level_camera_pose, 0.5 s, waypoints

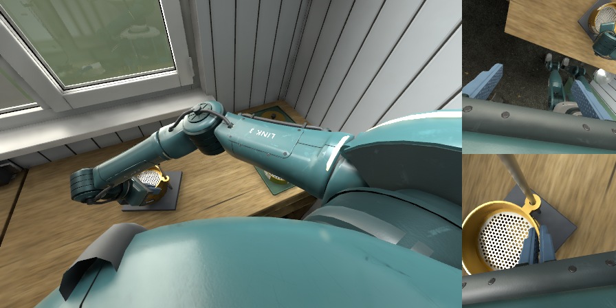R -252 519 274, 29 87 40, 80 1 -60, 4. L -466 120 26, 0 100 0, 86 0 51, 110. Base. Head -31 51. Camera 1396, 0 77 64, 100 0 0
R437630319529587540580501440004 L384530257500600500586500551110 B500500500 E500500

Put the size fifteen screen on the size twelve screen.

R437630319529587540580500440028 L383530257
